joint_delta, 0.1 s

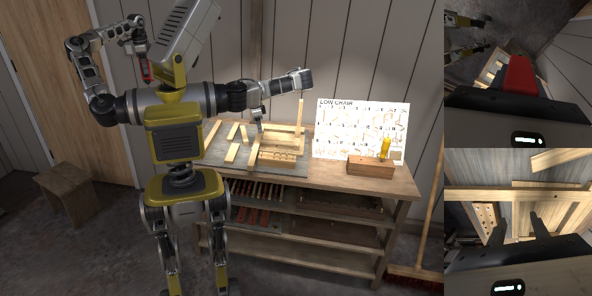R joints 94 75 -116 109 -104 77 -43, 365 -404 911, -5 -19 -98, 99 -16 -2, 49. L joints 124 24 -103 75 -60 99 141, 479 116 1225, 0 -2 -100, 100 1 0, 42. Torso joints 471. Base. Camera -903 -36 1620, 84 -11 -53, -16 -99 -4

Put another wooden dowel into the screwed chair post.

R457496489501526386489500 L501499500499500501500490 B500500500
